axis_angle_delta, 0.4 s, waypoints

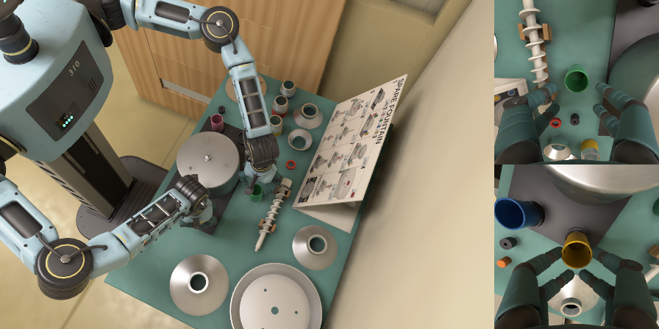R 436 -58 82, 0 1 -100, 87 50 0, 33, tips 19 -24 131, 19 25 131, -19 11 127, -19 -11 127. L 543 118 83, 0 -1 -100, -100 0 0, 52, tips 19 34 131, 19 -34 131, -19 -34 131, -19 33 131. Base. Camera 672 -285 1143, -16 38 -91, 91 42 1

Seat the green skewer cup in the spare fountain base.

right position: -0.1 -0.1 -1.2; rotation: 0.87 -0.50 0.00 0.5; gripper: 1.8; thumb: 0.0 1.0 -0.2; index: 0.0 -1.5 -0.4; middle: 0.0 0.0 0.0; ring: 0.0 0.0 0.0
left position: 0.0 0.0 -2.7; rotation: -0.30 -0.87 -0.39 0.1; gripper: 5.2; thumb: 0.0 -0.1 0.0; index: 0.0 0.0 0.0; middle: 0.0 0.0 0.0; ring: 0.0 0.0 0.0
base: 0.0 0.0 0.0
